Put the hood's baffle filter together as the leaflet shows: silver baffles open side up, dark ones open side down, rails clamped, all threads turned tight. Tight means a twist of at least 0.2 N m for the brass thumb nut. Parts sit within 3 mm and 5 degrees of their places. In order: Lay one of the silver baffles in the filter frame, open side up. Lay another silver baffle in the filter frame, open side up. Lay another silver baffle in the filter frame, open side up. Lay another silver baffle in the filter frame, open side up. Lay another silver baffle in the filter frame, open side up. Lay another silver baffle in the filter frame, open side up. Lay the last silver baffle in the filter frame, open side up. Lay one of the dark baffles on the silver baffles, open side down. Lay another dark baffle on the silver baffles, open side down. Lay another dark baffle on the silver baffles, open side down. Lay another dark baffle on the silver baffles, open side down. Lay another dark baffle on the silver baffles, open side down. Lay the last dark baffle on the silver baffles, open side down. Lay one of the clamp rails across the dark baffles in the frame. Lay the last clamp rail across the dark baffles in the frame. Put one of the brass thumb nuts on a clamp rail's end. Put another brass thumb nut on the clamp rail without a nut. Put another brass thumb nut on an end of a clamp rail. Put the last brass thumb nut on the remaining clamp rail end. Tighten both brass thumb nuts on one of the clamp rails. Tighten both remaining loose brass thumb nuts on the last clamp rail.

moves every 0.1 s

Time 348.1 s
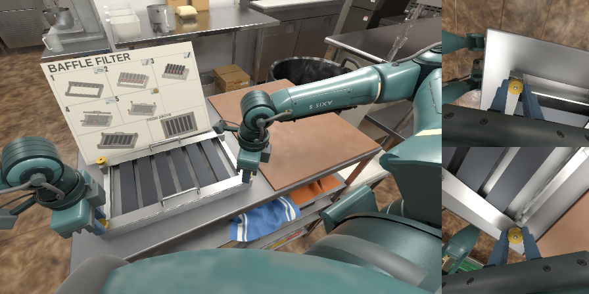C545 R518610330500600500528500596024e590536329 L432608298500600500460500592024e380537245 E470546

R500500500500530500500e498499500
R500500500500536500500
R500500500500535500500
R500500500500492500500 L500500500500500500500
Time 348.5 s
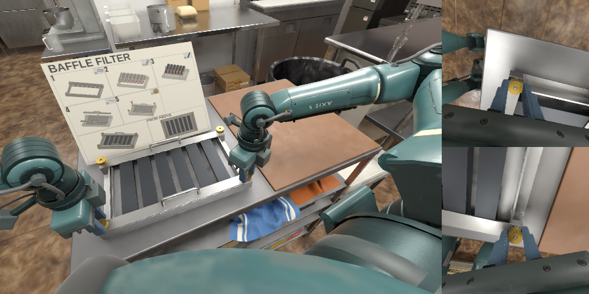C545 R518610330500600500566500575024e590536329 L432608298500600500460500591024e380537245 E470546

hold
R500500500500490500500
hold
hold
R500500500500515500500 L500500500500515500500
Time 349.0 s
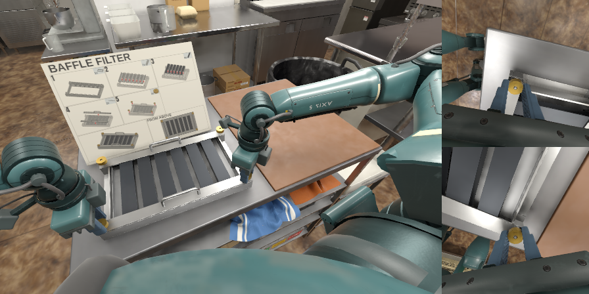C545 R518610330500600500551500586024e590536329 L432608298500600500460500592024e380537245 E470546

R500500500500531500500 L500500500500531500500
R500500500500537500500e499499502 L500500500500538500500
R500500500500538500500 L500500500501539500500
R500500500500539500500 L500500500501539500500
